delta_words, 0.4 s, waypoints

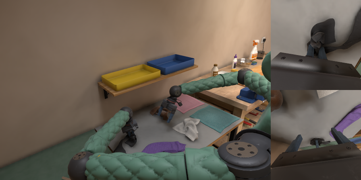R 159 752 1076, -43 87 -25, 50 0 -87, 100. L -78 831 981, 12 99 9, -95 14 -28, 12. Camera 856, -3 43 90, 100 6 0

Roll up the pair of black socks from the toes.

R right 1 away 1 tipaway 0 L right 2 away 1 tipaway 2 cw 19 tipleft 2 close 4
